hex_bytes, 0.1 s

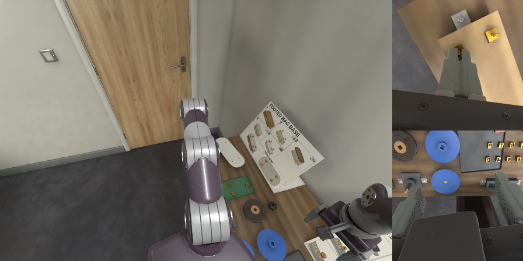R 356 549 121, 0 100 0, 43 0 -90, 94. L 1 835 625, 10 95 30, 94 1 -35, 3. Base. Head 65 46. Camera 890, 0 72 69, 100 0 0

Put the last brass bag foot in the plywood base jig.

7FF7FC800800800800000800800800800800800D12800800800800800
